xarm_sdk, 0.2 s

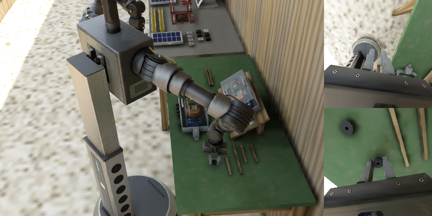R 242 -457 36, 1 0 -100, 66 -75 0, 25. L 395 349 232, 0 0 -100, 81 -59 0, 19. Base. Camera -591 -1209 1329, 45 62 -65, 78 -62 -5
right.set_servo_cartesian([241.9, -457.3, 35.9, 179.7, -0.2, 41.4])
right.set_gripper_position(190)
left.set_servo_cartesian([394.7, 349.1, 231.6, 179.9, 0.0, 53.7])
left.set_gripper_position(143)
base.move(0.0, 0.0, 0.0)

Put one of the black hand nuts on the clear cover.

right.set_servo_cartesian([253.4, -436.5, 87.7, 179.7, -0.2, 42.4])
right.set_gripper_position(0)
left.set_servo_cartesian([394.1, 349.4, 231.6, 179.9, 0.0, 53.7])
